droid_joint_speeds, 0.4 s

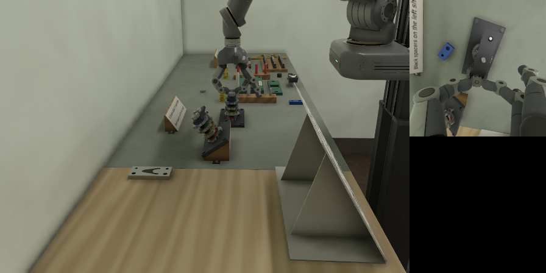R joints -37 54 -60 120 51 59 82, 505 -101 126, 0 0 -100, -96 -28 0, 19, tips 0 -23 159, 30 95 176, 0 19 161, -30 96 176. Torso joints 867. Base. Camera 411 1360 552, 13 -91 -38, -99 -13 -3

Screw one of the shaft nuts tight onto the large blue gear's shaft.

[-0.20, 0.34, -0.31, -0.01, 0.16, 0.42, 1.65, 0.97, 0.000, 0.000, 0.000, 0.000, 0.000, 0.000, 0.000, 0.000, 0.000, 0.000, 0.000, 0.000, 0.001, 0.000, 0.000, 0.000]
